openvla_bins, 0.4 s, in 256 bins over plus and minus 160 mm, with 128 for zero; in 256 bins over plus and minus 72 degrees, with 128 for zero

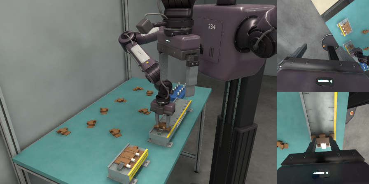R 120 160 1083, 3 91 41, 89 16 -43, 43. L 93 -24 545, 3 91 41, -39 -36 85, 110. Base. Camera 684, -3 -91 -41

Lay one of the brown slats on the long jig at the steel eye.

128 135 131 128 128 128 69 128 128 128 128 128 128 255 128 128 128
